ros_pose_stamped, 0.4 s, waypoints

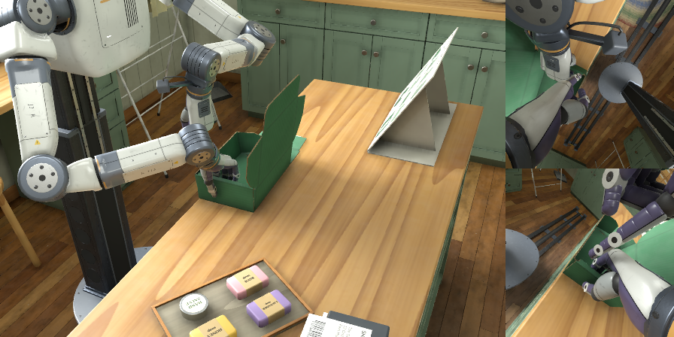R 393 -53 839, 1 -1 -100, -10 100 -1, 5, tips 15 38 123, 21 58 125, 4 57 124, -13 56 121, -28 57 109. L 283 -14 978, -73 31 -60, -56 23 80, 0, tips 25 -84 87, 27 -144 97, 5 -40 64, -10 -38 58, -24 -37 54. Base. Camera 996 -985 1624, -39 74 -55, 89 45 -3
right_pose: {position: {x: 0.3932, y: -0.0532, z: 0.8394}, orientation: {x: -0.049, y: 0.999, z: -0.007, w: 0.003}}
right_gripper: {position: 0.0053}
right_thumb: {thumb_x: 0.0149, thumb_y: 0.0376, thumb_z: 0.1235}
right_index: {index_x: 0.0210, index_y: 0.0583, index_z: 0.1249}
right_middle: {middle_x: 0.0038, middle_y: 0.0575, middle_z: 0.1240}
right_ring: {ring_x: -0.0126, ring_y: 0.0565, ring_z: 0.1209}
right_little: {little_x: -0.0277, little_y: 0.0572, little_z: 0.1088}
left_pose: {position: {x: 0.2832, y: -0.0137, z: 0.9778}, orientation: {x: 0.495, y: -0.746, z: -0.372, w: 0.245}}
left_gripper: {position: 0.0000}
left_thumb: {thumb_x: 0.0251, thumb_y: -0.0840, thumb_z: 0.0873}
left_index: {index_x: 0.0270, index_y: -0.1438, index_z: 0.0970}
left_middle: {middle_x: 0.0051, middle_y: -0.0399, middle_z: 0.0638}
left_ring: {ring_x: -0.0101, ring_y: -0.0378, ring_z: 0.0583}
left_little: {little_x: -0.0243, little_y: -0.0374, little_z: 0.0539}
base: {forward: 0.0000, left: 0.0000, turn_left: 0.000}

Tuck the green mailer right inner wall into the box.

right_pose: {position: {x: 0.3934, y: -0.0544, z: 0.8370}, orientation: {x: -0.049, y: 0.999, z: -0.008, w: 0.002}}
right_gripper: {position: 0.0041}
right_thumb: {thumb_x: 0.0147, thumb_y: 0.0379, thumb_z: 0.1233}
right_index: {index_x: 0.0210, index_y: 0.0568, index_z: 0.1245}
right_middle: {middle_x: 0.0038, middle_y: 0.0571, middle_z: 0.1240}
right_ring: {ring_x: -0.0123, ring_y: 0.0571, ring_z: 0.1210}
right_little: {little_x: -0.0277, little_y: 0.0570, little_z: 0.1087}
left_pose: {position: {x: 0.2893, y: -0.0103, z: 0.9694}, orientation: {x: 0.483, y: -0.756, z: -0.372, w: 0.239}}
left_thumb: {thumb_x: 0.0259, thumb_y: -0.0838, thumb_z: 0.0870}
left_middle: {middle_x: 0.0051, middle_y: -0.0399, middle_z: 0.0643}
left_ring: {ring_x: -0.0102, ring_y: -0.0371, ring_z: 0.0588}
base: {forward: 0.0000, left: 0.0001, turn_left: 0.000}
